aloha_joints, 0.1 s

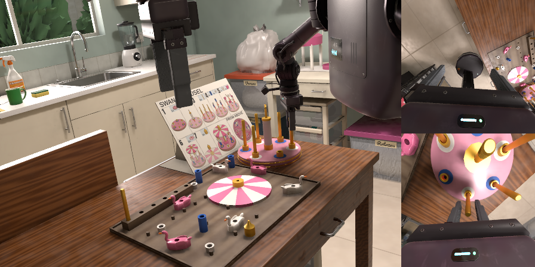R joints 81 124 -119 83 -54 9 54, 65 -677 117, 0 0 -100, -4 -100 0, 32. L joints 149 30 -127 106 -76 46 167, 444 159 478, 0 0 -100, 21 -98 0, 110. Torso joints 808. Base. Camera 423 702 586, -1 -95 -31, -99 6 -13
[2.602, 0.524, -2.213, 1.848, -1.327, 0.811, 2.913, 1.00, 1.418, 2.160, -2.075, 1.451, -0.945, 0.154, 0.934, 0.29, 0.808, 0.000, 0.000, 0.000]

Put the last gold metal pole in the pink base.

[2.602, 0.524, -2.213, 1.848, -1.327, 0.811, 2.913, 1.00, 1.418, 2.160, -2.075, 1.452, -0.945, 0.154, 0.934, 0.29, 0.808, 0.000, 0.000, 0.000]
